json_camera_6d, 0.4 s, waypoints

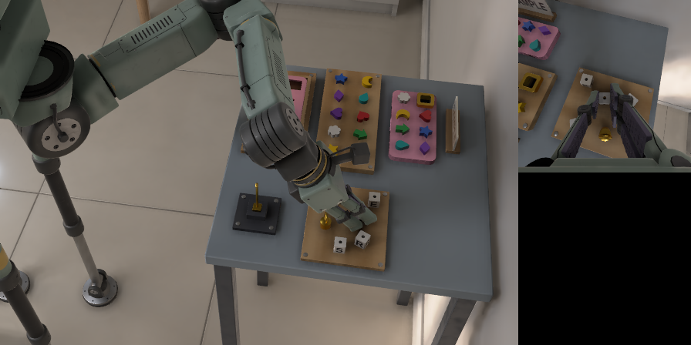R 155 62 1127, 55 46 69, 13 78 -62, 18. Camera 1781, -1 -62 -79
{"arm": {"position": [0.155, 0.062, 1.127], "rotation": [0.821, -0.435, -0.370, 0.133, 0.776, -0.617], "gripper": 0.018}}

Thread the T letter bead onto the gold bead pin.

{"arm": {"position": [0.151, 0.055, 1.120], "rotation": [0.825, -0.431, -0.365, 0.134, 0.777, -0.615], "gripper": 0.013}}
